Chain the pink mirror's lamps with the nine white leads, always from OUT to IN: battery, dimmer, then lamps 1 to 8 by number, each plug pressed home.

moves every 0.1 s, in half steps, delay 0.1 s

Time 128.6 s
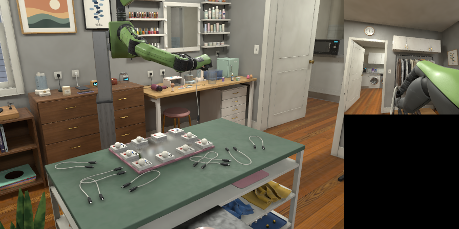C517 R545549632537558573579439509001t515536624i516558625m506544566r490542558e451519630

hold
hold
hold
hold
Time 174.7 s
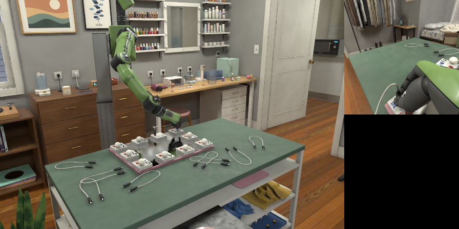C517 R503630623520583552593500464000t518537623i516558625m507545562r490543555e427540631

hold
R494508502
R493510504500502500500
hold
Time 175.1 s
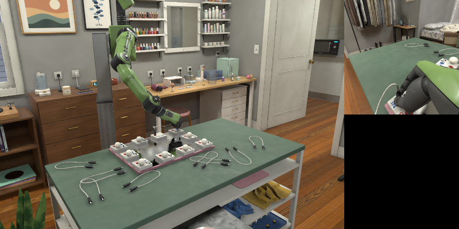C517 R502630623520583552593500464000t518537623i516558625m507545562r490543555e427540631

hold
R496506501
hold
R496508501t498514495
R496510501498502501500t498515494i502483493
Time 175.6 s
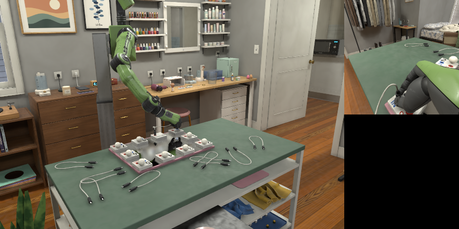C517 R502631623520583552593500464000t517537623i516558625m507545562r490543555e427540631

R497510500498504501500
R498508501501504502500t500514495i503482493
Rt503508497i502487495
Rt503501500i501494498m500500501r500500501
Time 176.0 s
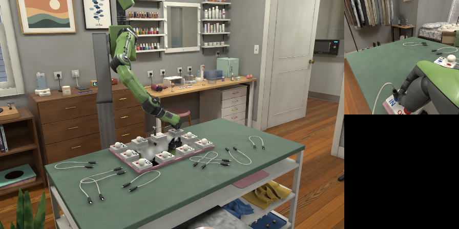C517 R502632622521583551592500462000t513544621i517554623m507545562r490543555e426541631

Rt502497502i500499500m500499503r500499503
Rm500499504r500498504
Rt502498501m500500502
Rt502496501i500501500m500500502r500499503
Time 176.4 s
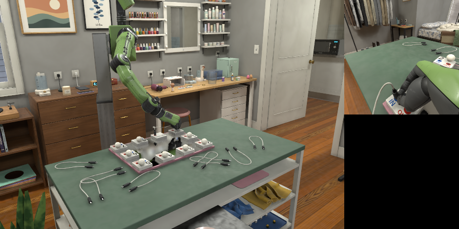C517 R502632622521583551592500461000t513542622i516555624m507544565r490542558e426541631

Rt502490502i499506501m500500502r500499505
Rt502487502i499509501m499499507r500499506
Rt500488502i499509501
Rt499491501i499507501m500500505
